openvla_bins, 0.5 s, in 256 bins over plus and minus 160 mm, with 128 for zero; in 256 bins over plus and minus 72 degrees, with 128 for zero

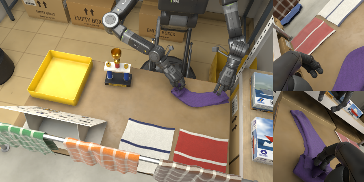R 226 -36 1375, 16 66 74, 74 41 -53, 37, tips 16 23 124, 24 75 125, 6 75 124, -10 40 65, -21 39 59. L 424 -17 1258, -1 54 84, 41 -77 49, 44, tips 15 -17 124, 24 -76 125, 6 -76 125, -10 -40 66, -21 -39 59. Base. Camera 1173, 1 -54 -84

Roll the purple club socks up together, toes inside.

128 134 137 128 128 128 92 128 129 128 128 128 127 128 128 128 128 128 129 128 128 128 128 128 128 128 128 128 117 128 128 128 128 128 128 128 128 128 128 128 128 128 128 128 128 128 128
